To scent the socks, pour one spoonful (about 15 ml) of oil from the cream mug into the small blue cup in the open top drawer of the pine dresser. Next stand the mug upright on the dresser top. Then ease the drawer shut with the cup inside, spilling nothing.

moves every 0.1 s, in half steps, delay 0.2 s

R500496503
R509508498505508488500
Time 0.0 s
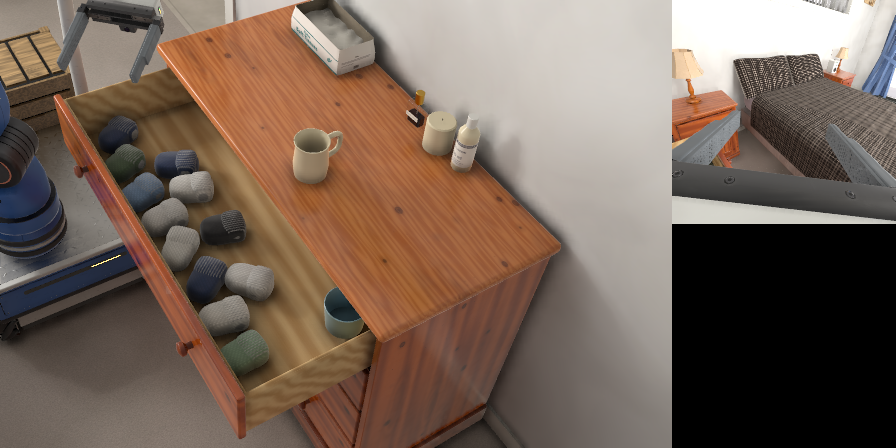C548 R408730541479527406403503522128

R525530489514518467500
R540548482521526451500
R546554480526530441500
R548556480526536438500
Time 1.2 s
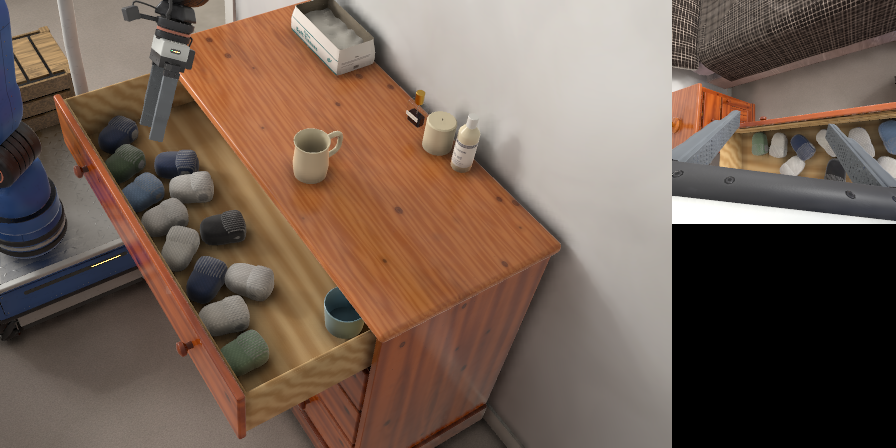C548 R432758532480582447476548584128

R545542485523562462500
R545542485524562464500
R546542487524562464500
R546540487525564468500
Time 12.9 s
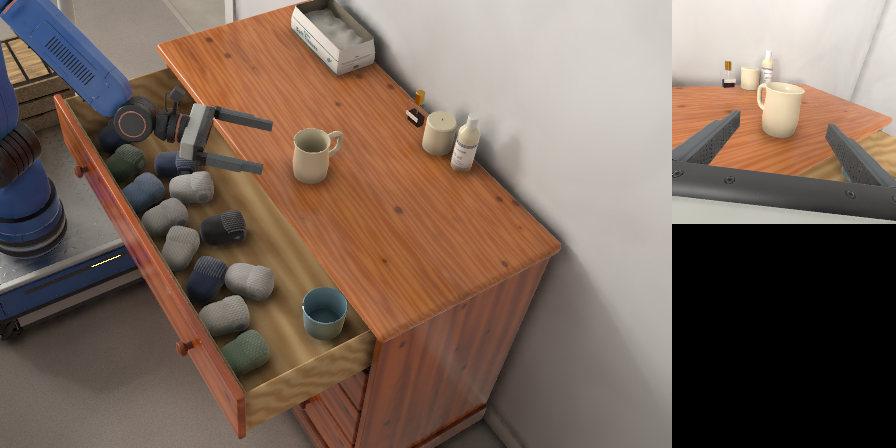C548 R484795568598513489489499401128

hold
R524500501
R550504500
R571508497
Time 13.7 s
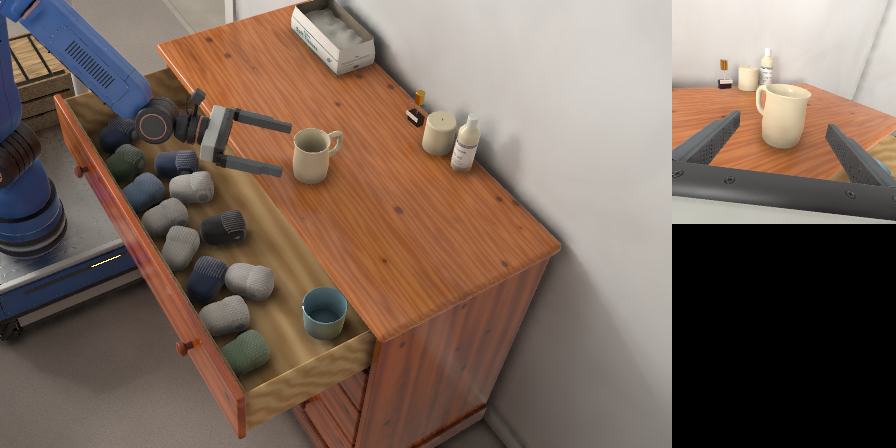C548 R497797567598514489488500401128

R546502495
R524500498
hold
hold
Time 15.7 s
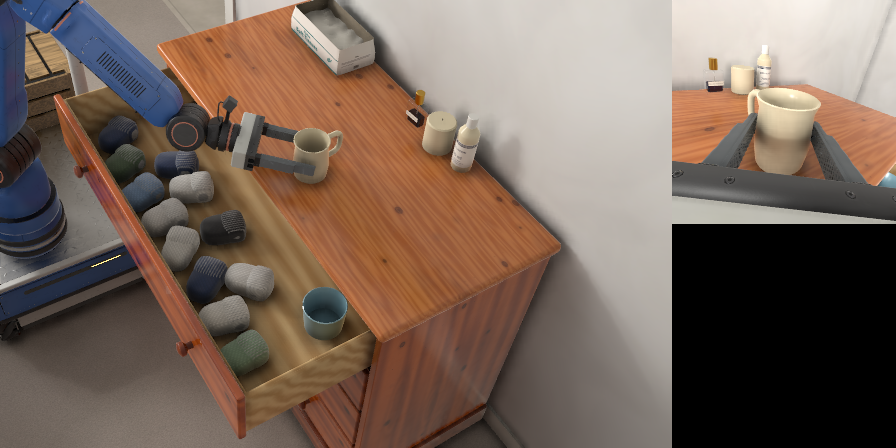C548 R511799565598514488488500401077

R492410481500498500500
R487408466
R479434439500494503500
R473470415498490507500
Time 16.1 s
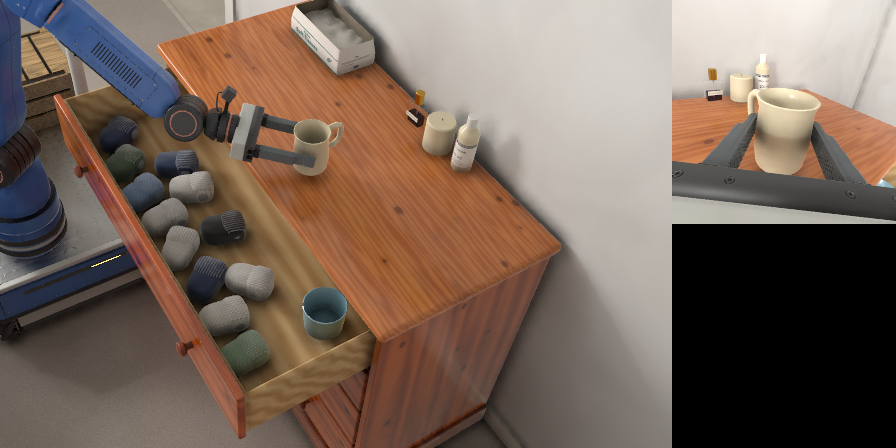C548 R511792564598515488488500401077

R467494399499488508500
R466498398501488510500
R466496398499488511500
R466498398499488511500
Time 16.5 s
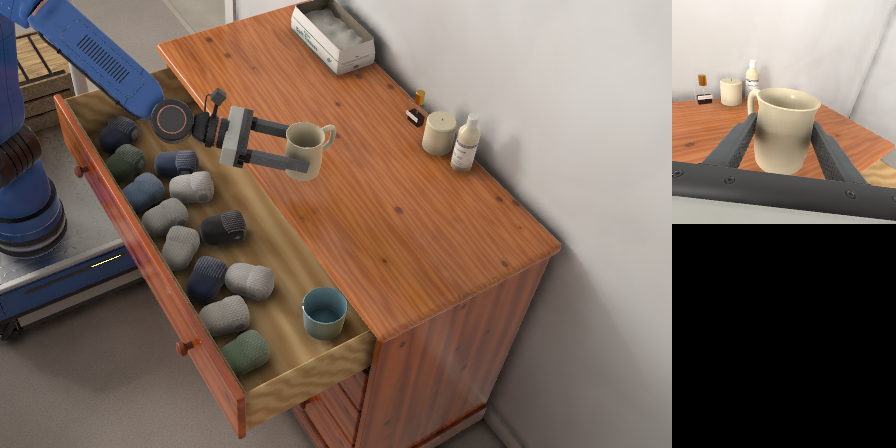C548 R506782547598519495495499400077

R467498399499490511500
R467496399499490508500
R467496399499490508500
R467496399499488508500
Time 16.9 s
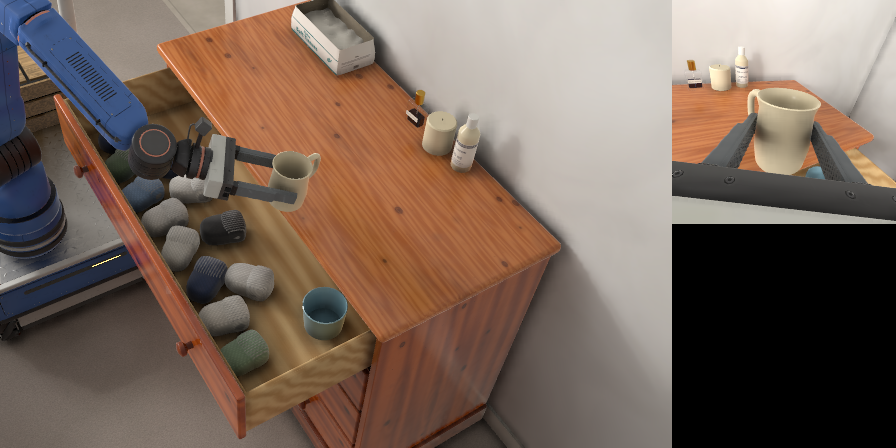C548 R499782526596527504504499400077

R467496399499488511500
R468500401499488511500
R478514416497490515500
R492532436495492522500
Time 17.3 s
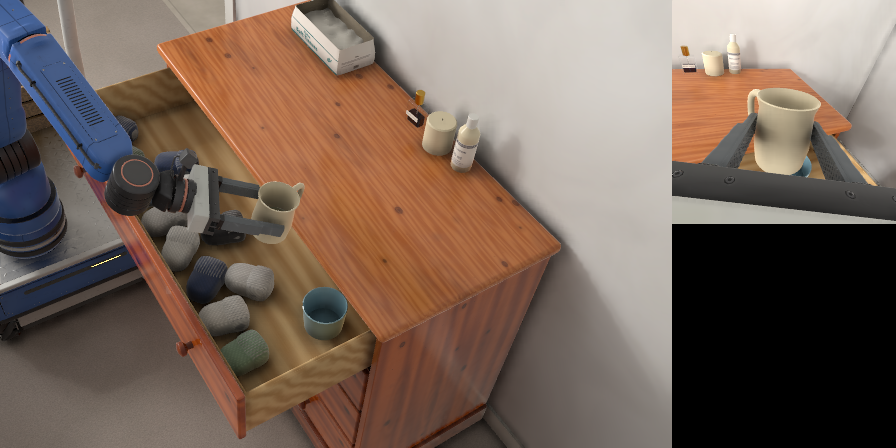C548 R493783505593535512513499401077

R507548465493494529500
R517558486493496532500
R521564497492498533500
R523566499493498535500
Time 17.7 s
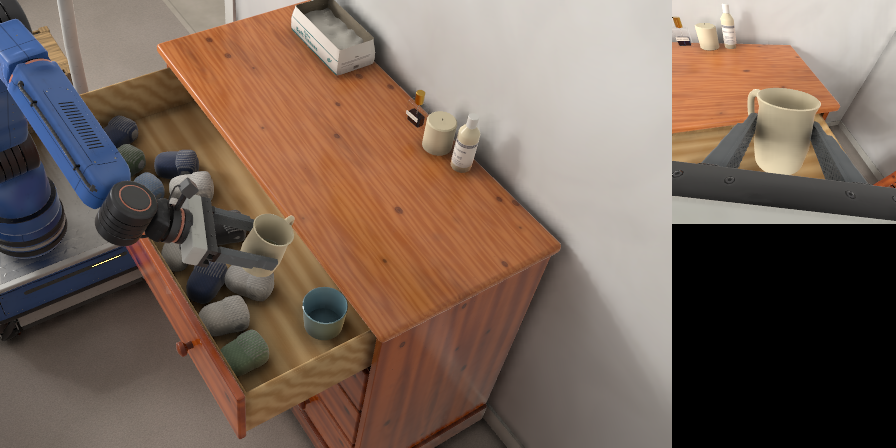C548 R490788491587547517519499402077

R521562497493498535500
R520564496493496535500
R519560497492496533500
R517560499492496533500
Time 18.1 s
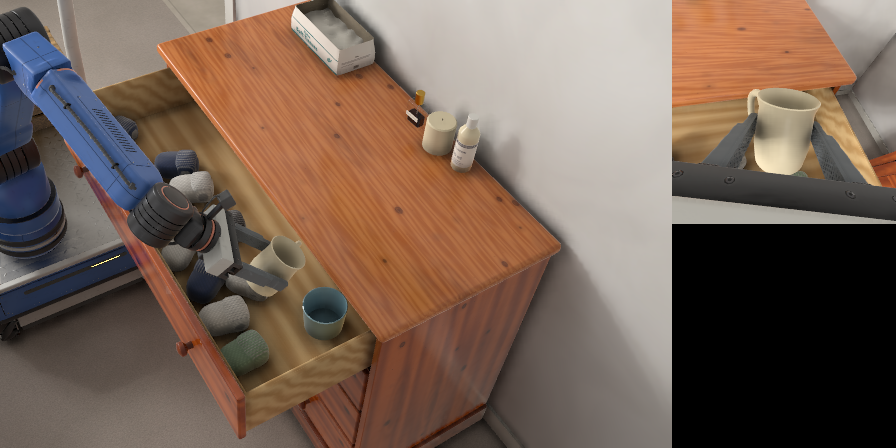C548 R495804490570570515522500402077

R514550498493498529500
R513542497494498524500
R510530499494498518500
R507522499496498514500
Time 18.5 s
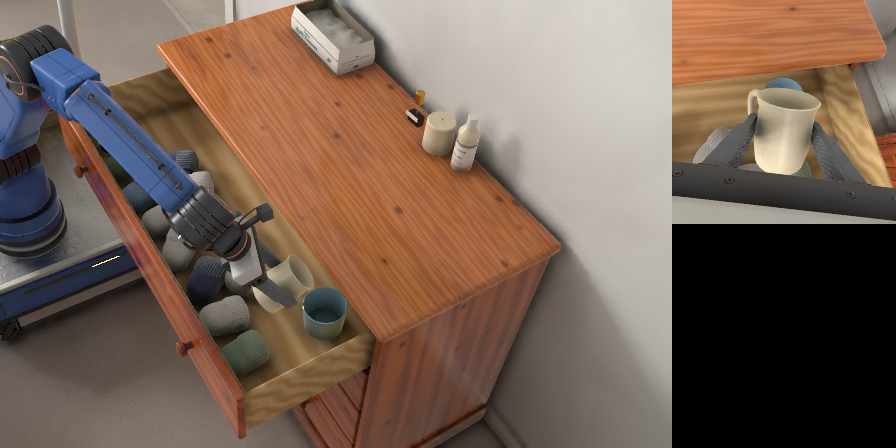C548 R499817489551585513524500403077

R503506500
R500500500500500503500
hold
hold
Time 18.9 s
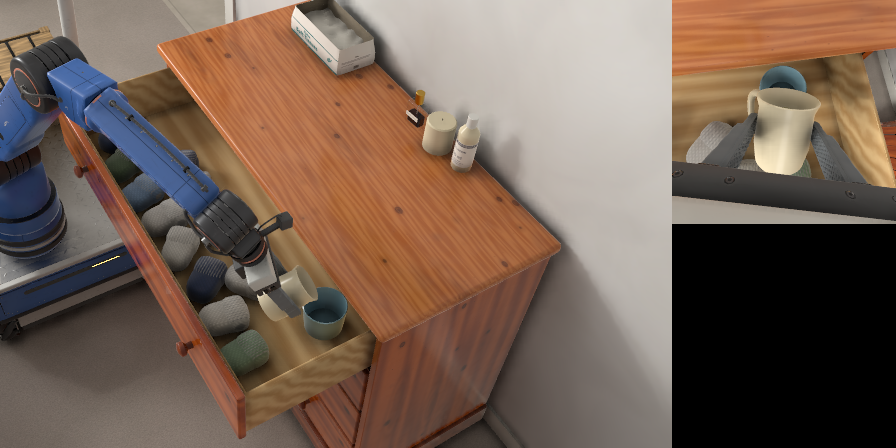C548 R500823488542590511526500403077

hold
R500494503
hold
hold
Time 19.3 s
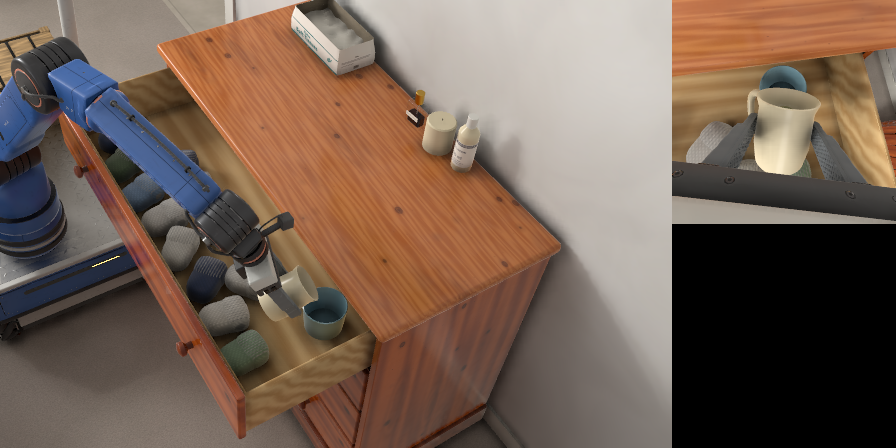C548 R500823488542590511526499403077

hold
hold
hold
hold
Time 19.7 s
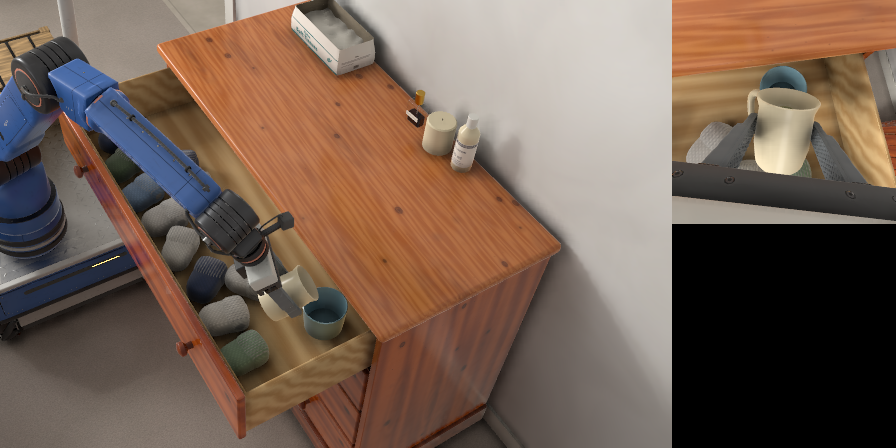C548 R501823488542590510526499403077

hold
hold
R498494501
R498494501501500502500
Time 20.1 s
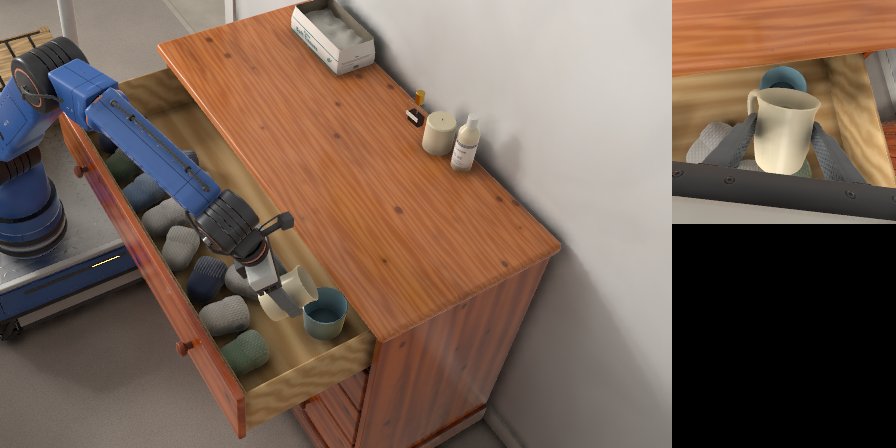C548 R500823488542590510526499403077

R500494503500500506500
R503498503498500510500
R506502508499500511500
R509506508499500511500
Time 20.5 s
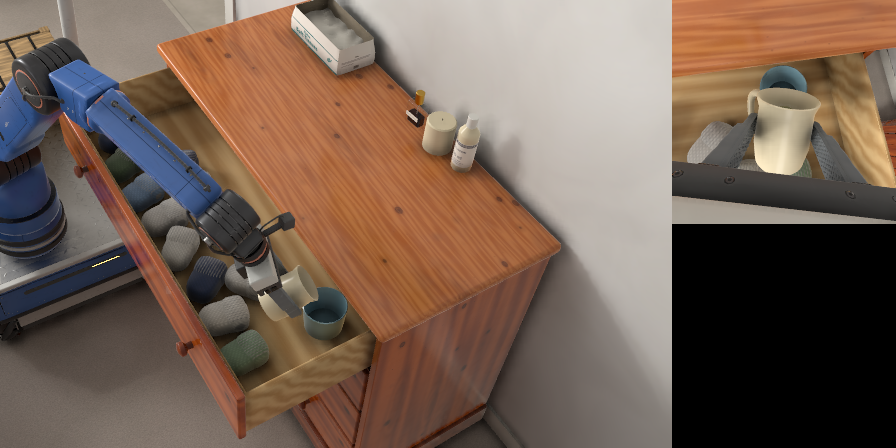C548 R501823488540591511526500403077

R509510508496500511500
R509506508496500511500
R506502508496500511500
R504498505496500511500
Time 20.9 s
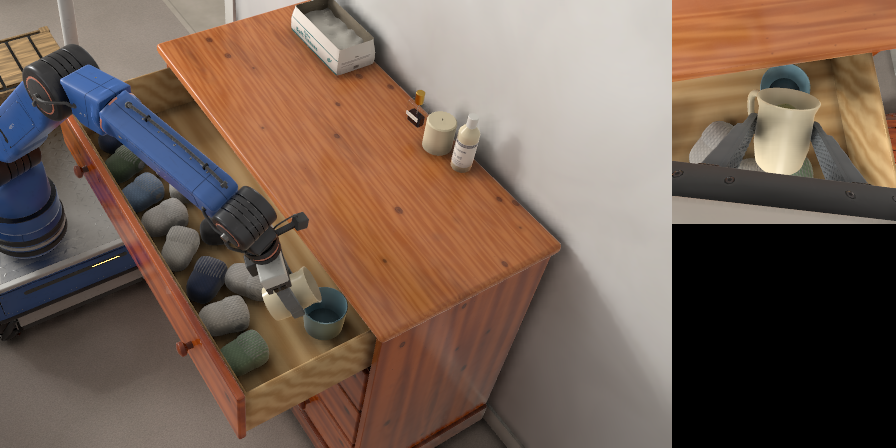C548 R502825490533594509526500403077

R501496504498500510500
R500492503499500508500
R500490503498500507500
R500490500498500507500
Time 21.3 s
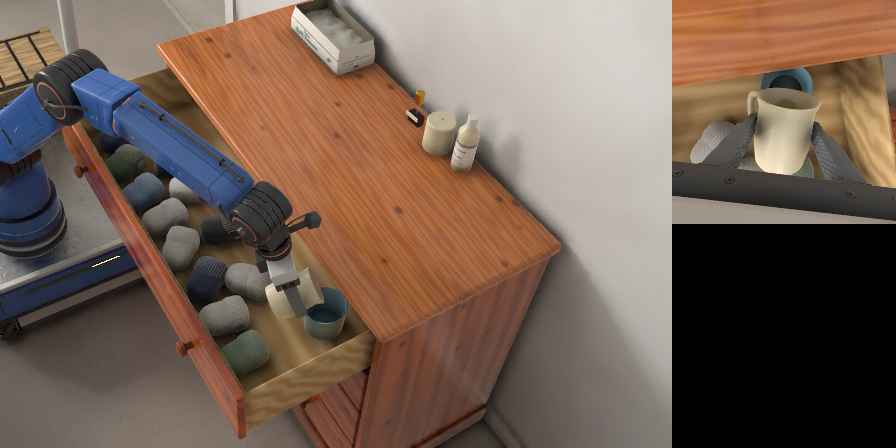C548 R504826491525597507525500403077

R498492501498500507500
R497494500500500506500
R498490501498500504500
hold
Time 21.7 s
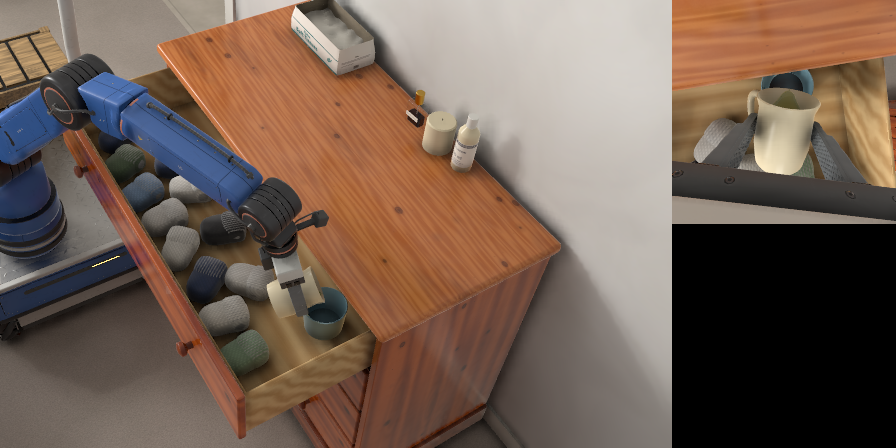C548 R504826491520598506525500403077

R500492503498500501500
hold
hold
hold
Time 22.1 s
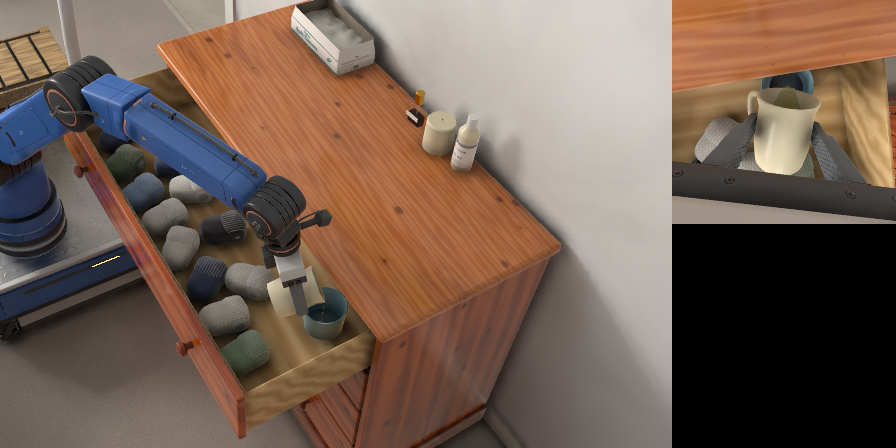C548 R504825491518598505525500403077

hold
hold
hold
hold
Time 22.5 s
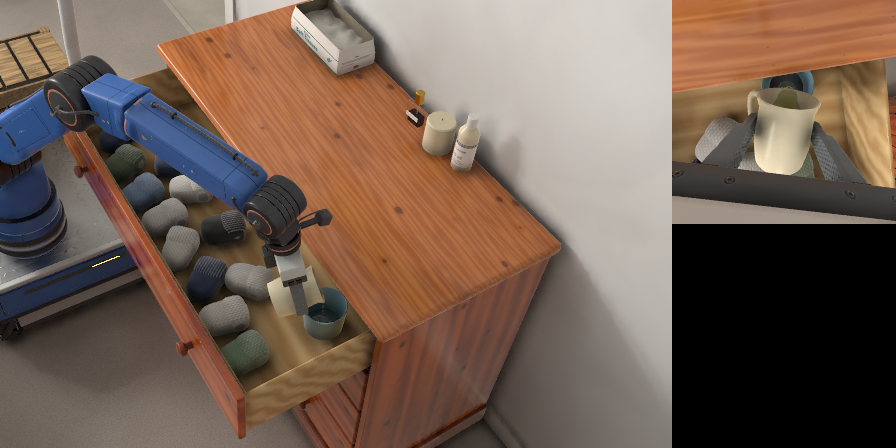C548 R504825491518598505526500403077

hold
hold
hold
hold
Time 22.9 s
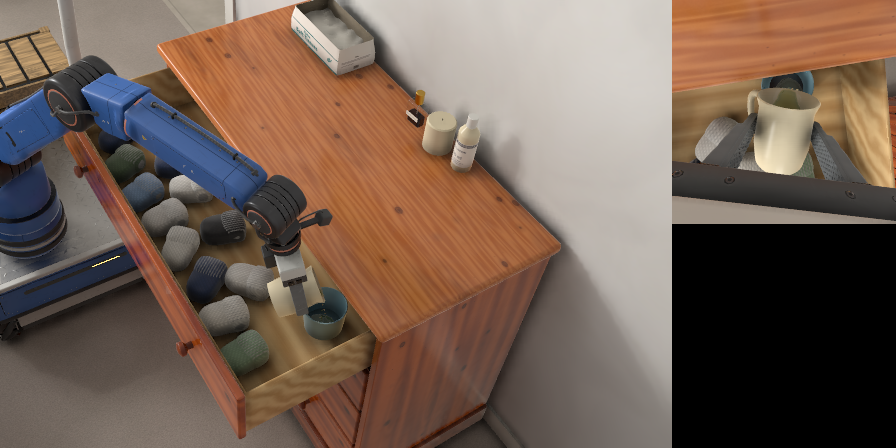C548 R504825491518598505526500403077

hold
hold
hold
hold
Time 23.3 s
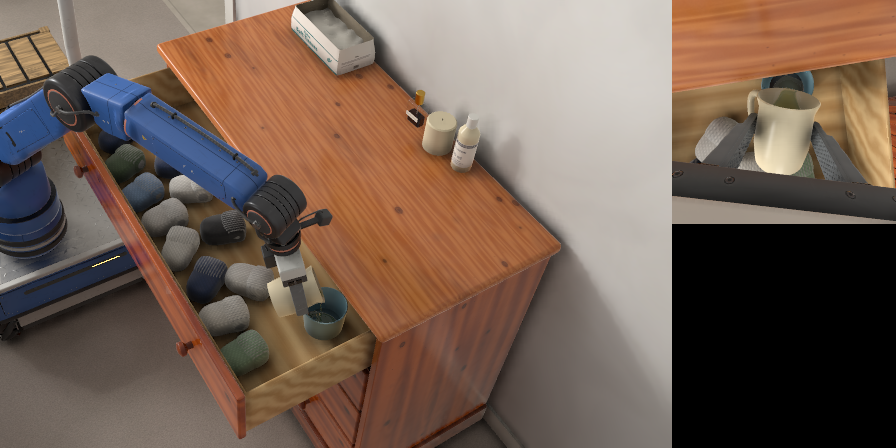C548 R504825491518598505526500403077

hold
hold
hold
hold
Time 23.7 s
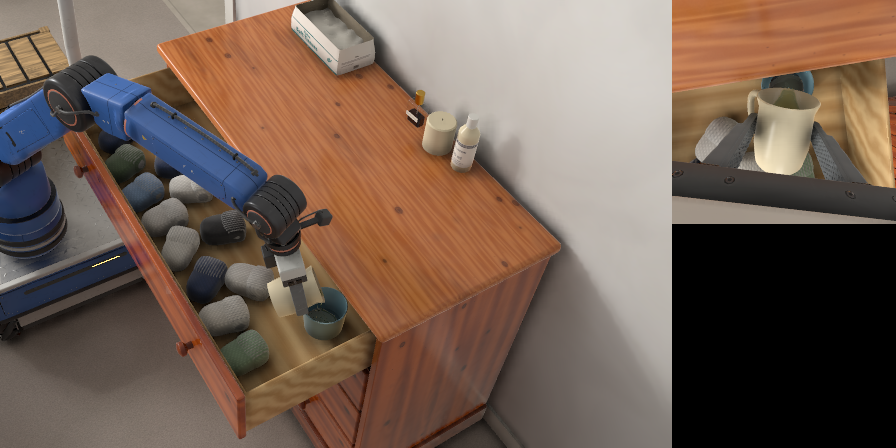C548 R504825491518598505526500403077

hold
R497494500
R497494500502500499500
R496494498502500493500
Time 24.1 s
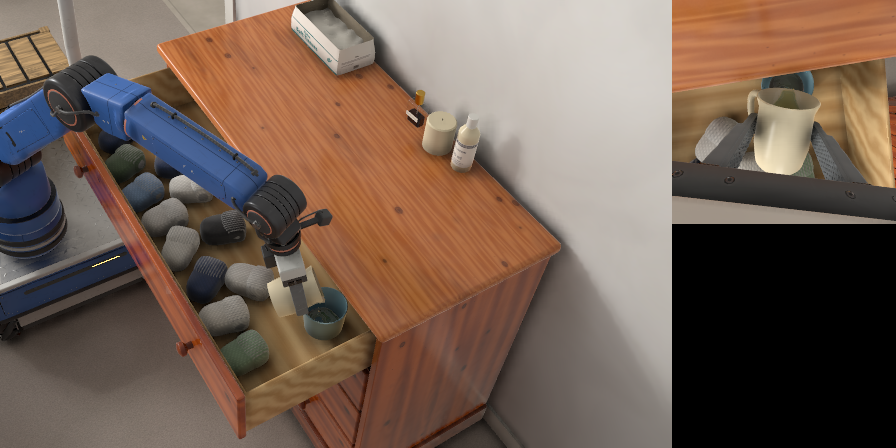C548 R504825491518598505526500403077

R496494498502500487500
R493492498504500483500
R490492498504500483500
R489490496504500483500
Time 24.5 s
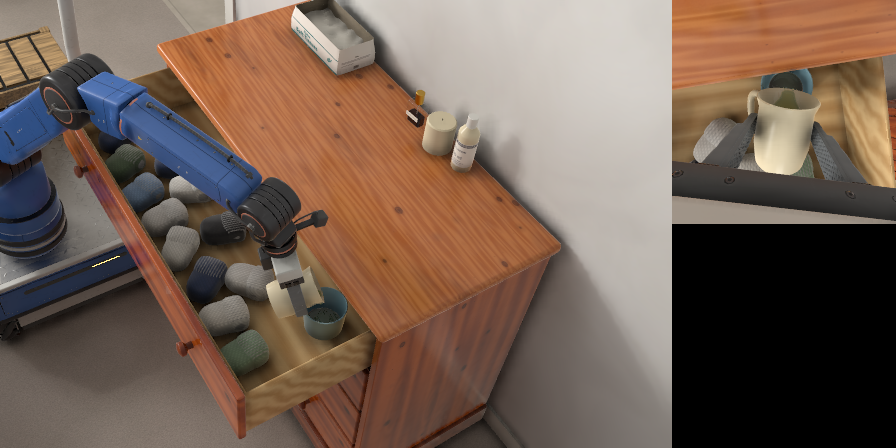C548 R503825490522597506525500403077

R488484495502500487500
R488484492504500492500
R492486496502500496500
hold
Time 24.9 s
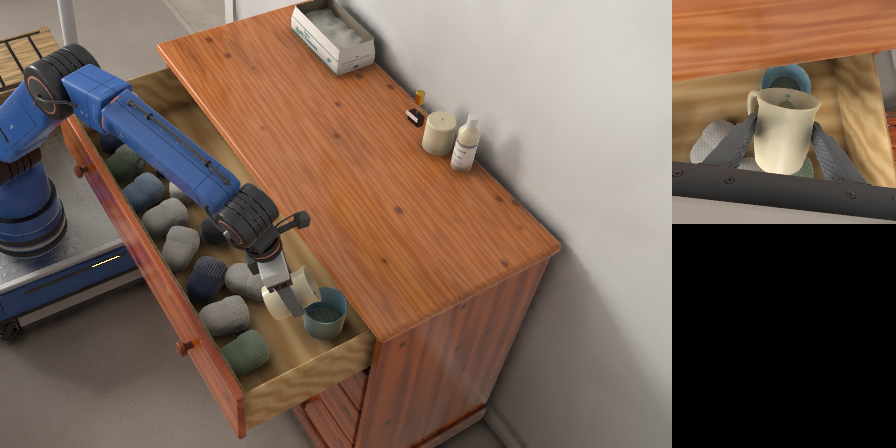C548 R502824489533594509526500403077

hold
R498494501
hold
hold
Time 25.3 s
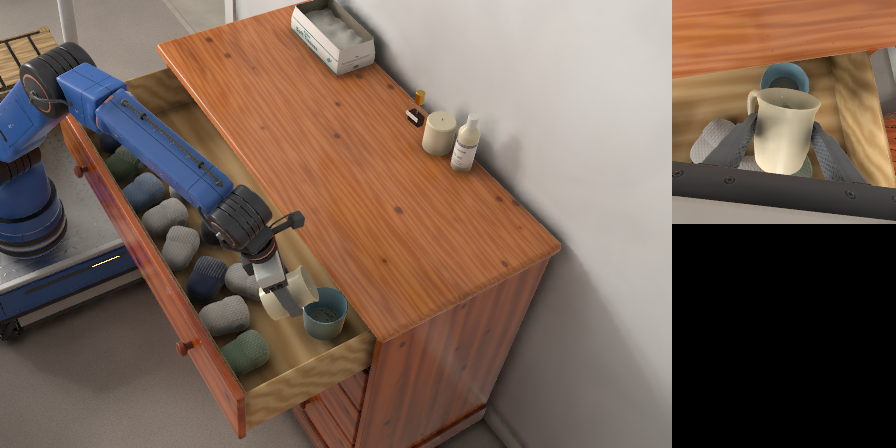C548 R501823489534593509526500403077

R498494501
hold
hold
hold
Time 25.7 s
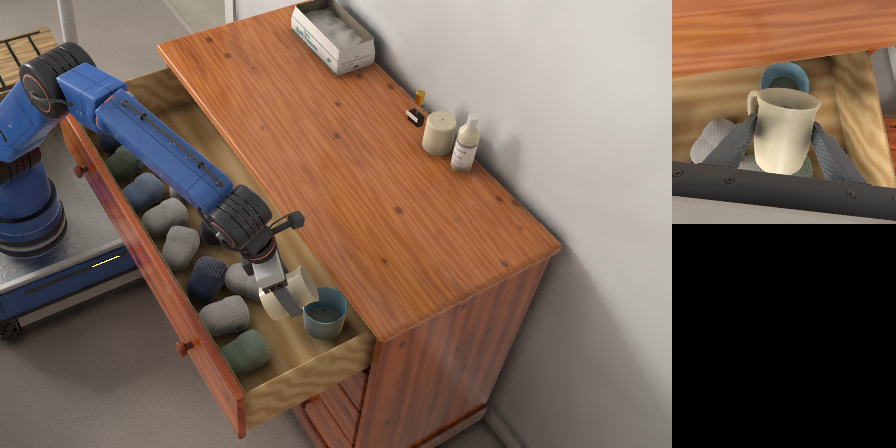C548 R501823489534593509526500403077

hold
hold
hold
hold
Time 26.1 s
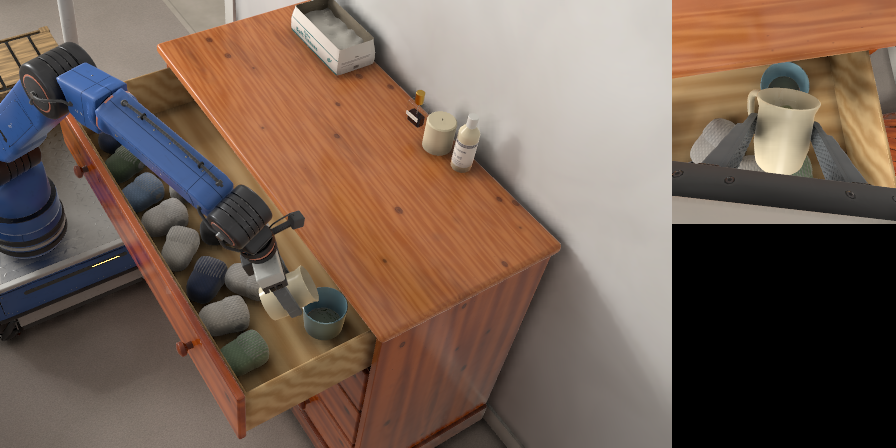C548 R501823489534593509526500403077

hold
hold
R498492501500500497500
R494476502502502490500
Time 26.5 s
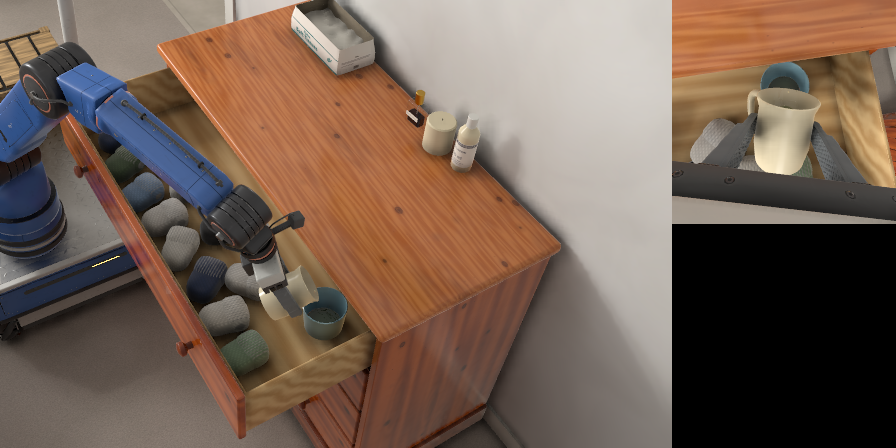C548 R501823489534593509526500403077

R488458505504502480500
R483442504507502471500
R481434506507504465500
R481428506507504462500
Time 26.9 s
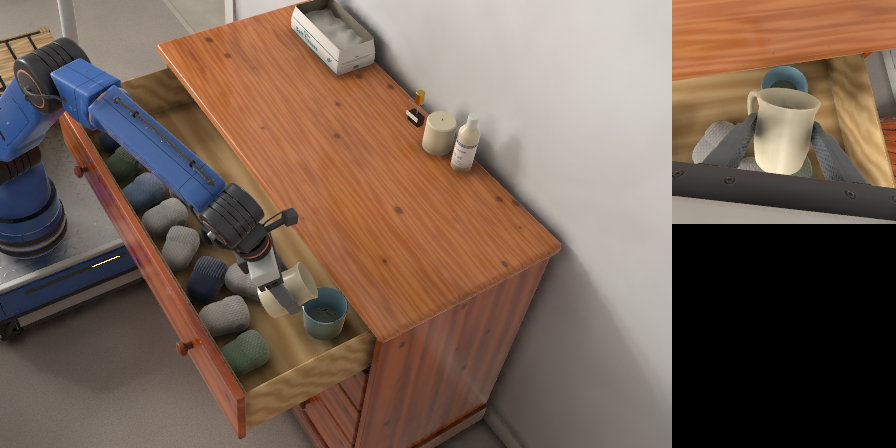C548 R500820489541591511525500403077

R481426506507504462500
R480428504507504462500
R480428507507504462500
R478428505507502462500
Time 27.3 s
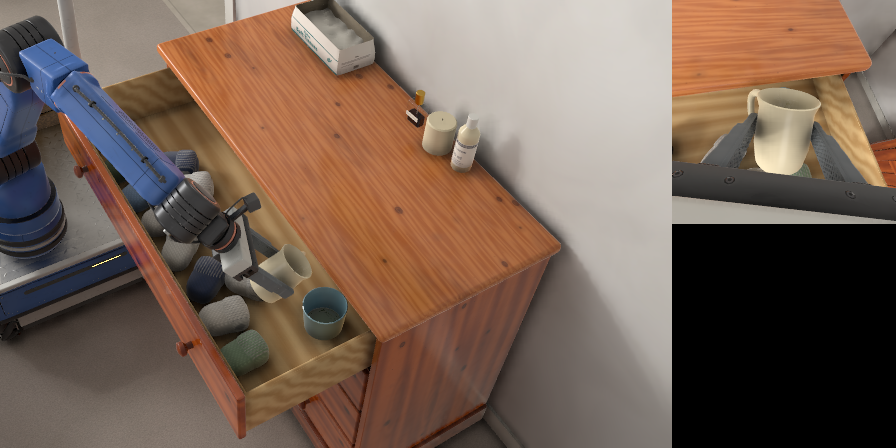C548 R496807490563577514522499403077

R480428507507502462500
R478428505510504463500
R482428516509504464500
R498448547504506471500
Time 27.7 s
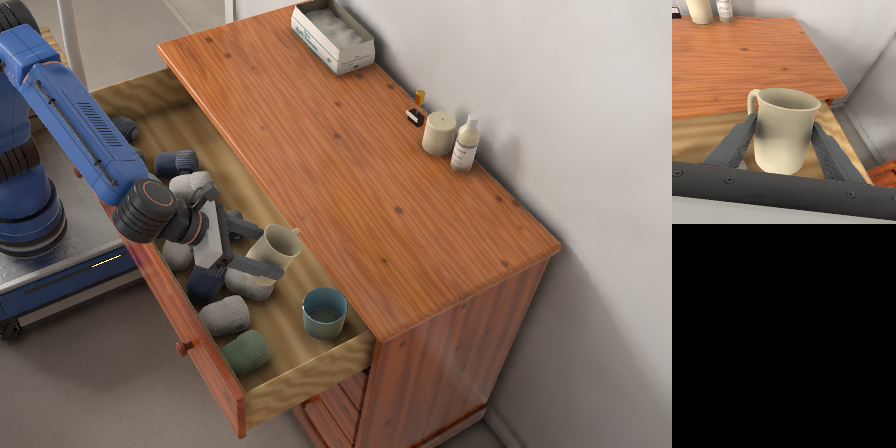C548 R492793491581556516520499402077

R517470582502510477500
R530486603501512486500
R531492605501512489500
R531492605501512489500
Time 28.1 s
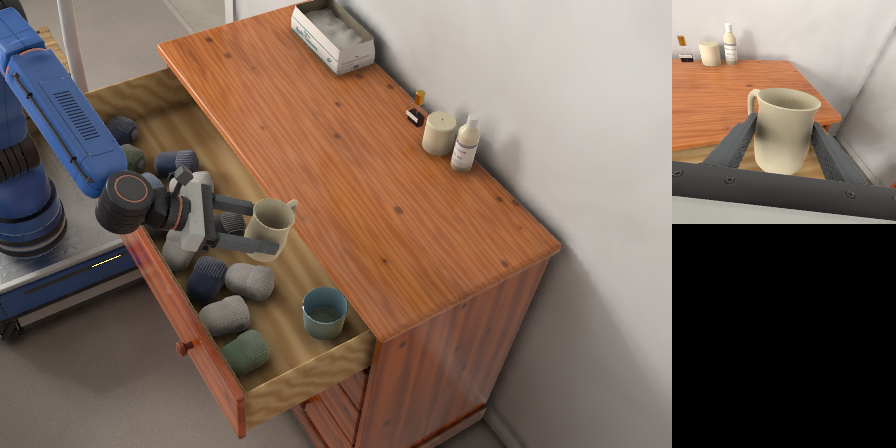C548 R492783500592537513515499401077

R531494605501512489500
R531494605499512490500
R530494606499510490500
R530494606501510489500
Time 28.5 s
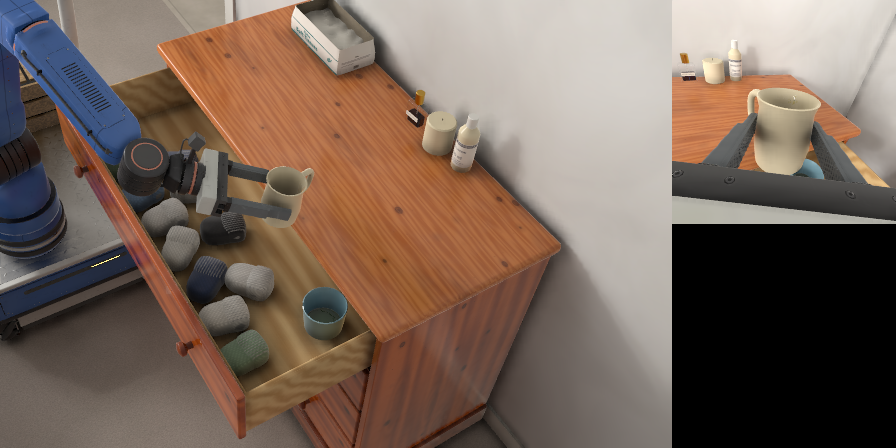C548 R497782518595530505506499400077

R531494605501510489500
R531492605501512489500
R530494603501512489500
R525510594501510489500
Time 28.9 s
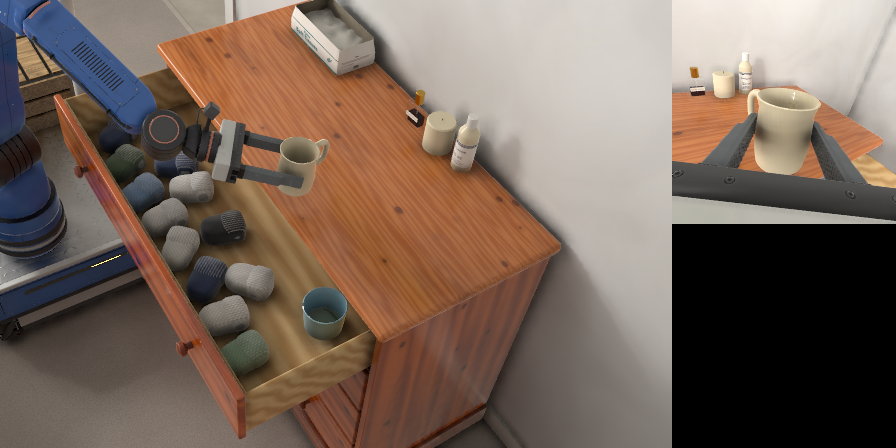C548 R504782539597523497497499400077

R522532581501508492500
R516556552
R508570528
R502564509
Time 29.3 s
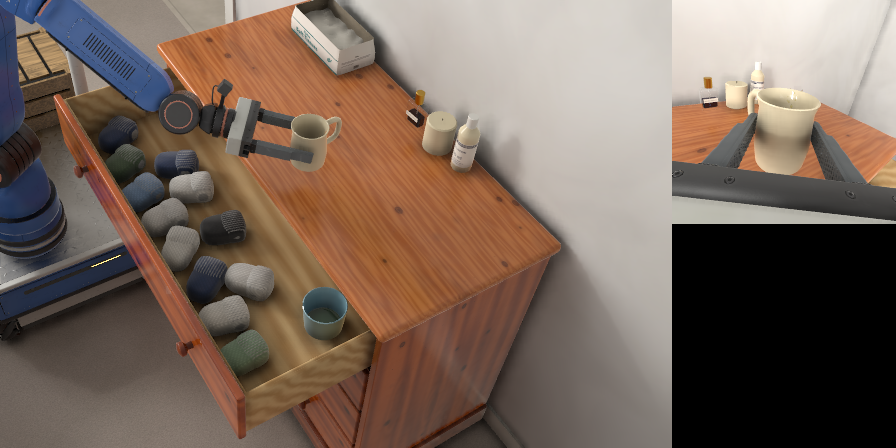C548 R510786561598515489488500401077

R500544506
R498520504
hold
R498498501
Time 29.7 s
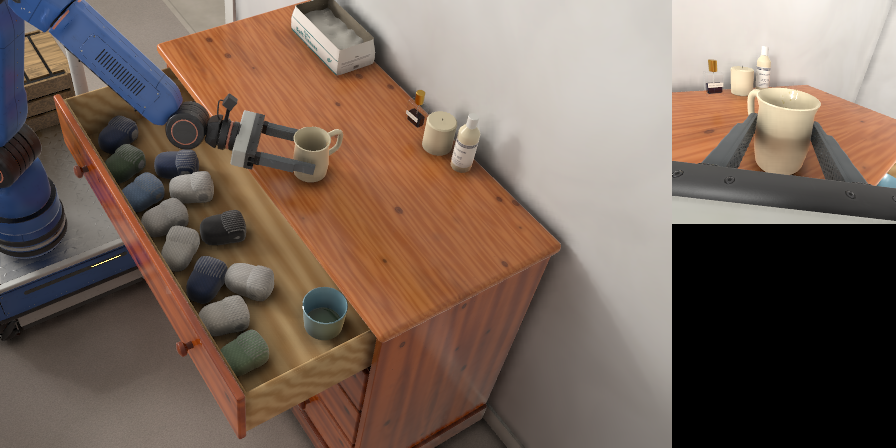C548 R511799565598515488488500401077

R500498503500500500500
hold
hold
R498496501
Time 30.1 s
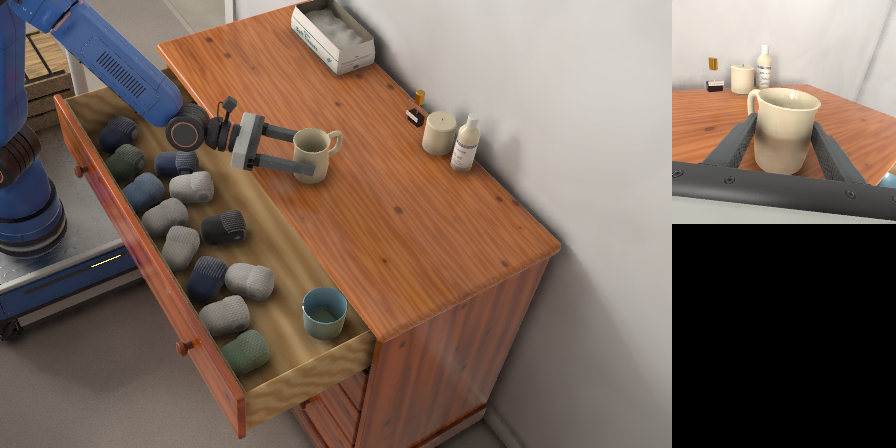C548 R511799565598514488488500401077

hold
hold
hold
hold
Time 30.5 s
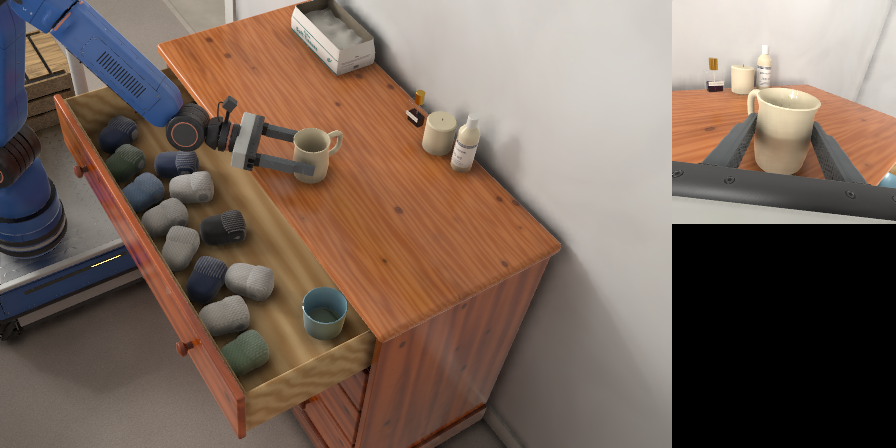C548 R511799565598514488488500401077

hold
hold
hold
R498496501500500500540
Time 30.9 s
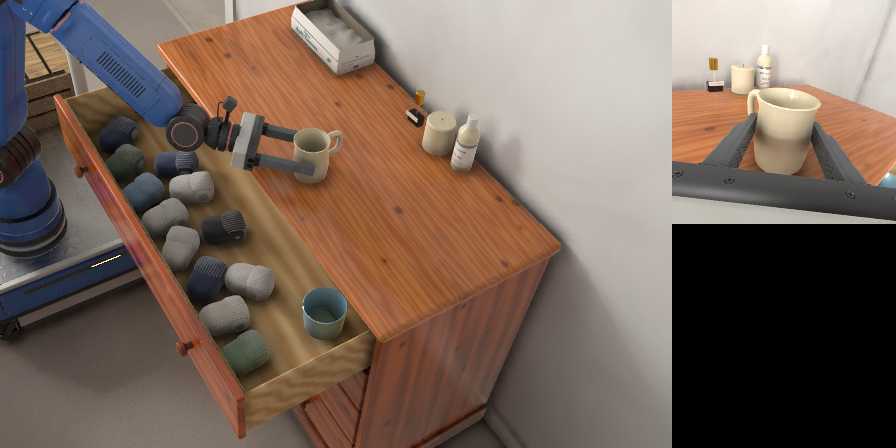C548 R511799565598514488488500401077

R498496501500500500540
R498496501500500500540
R498496501500500500540
R498496501500500500533
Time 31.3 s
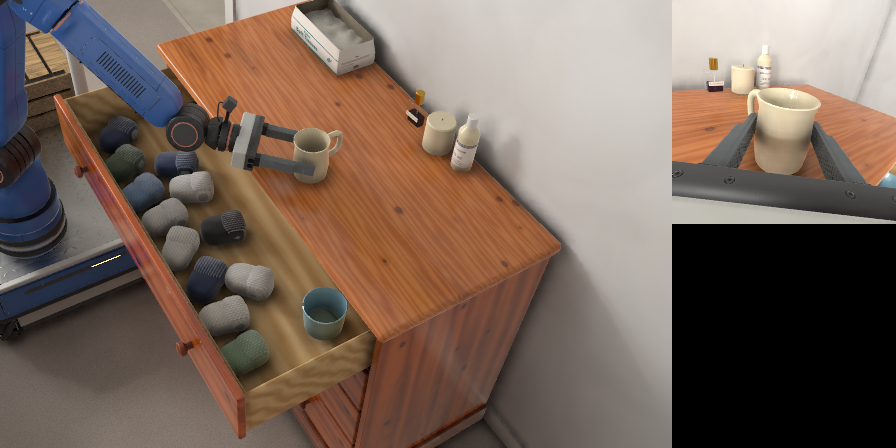C548 R511799565598514488488500401077

hold
hold
hold
hold
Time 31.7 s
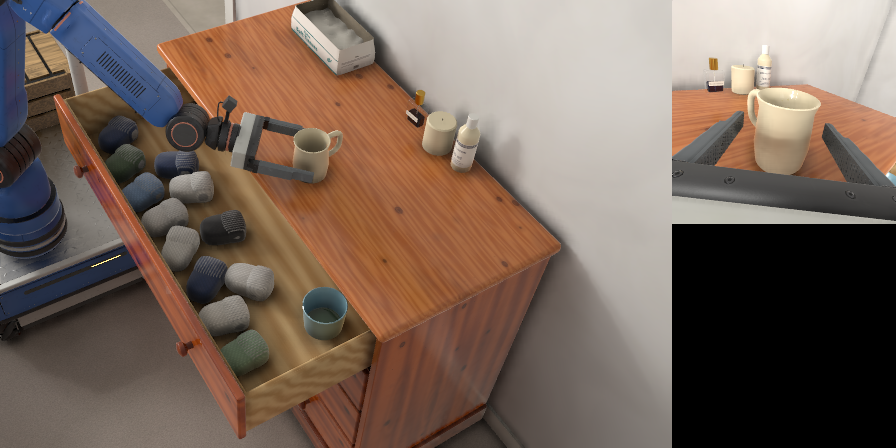C548 R511799565598514488488500401117

hold
R458492507
R414488510
R382480506497500503500
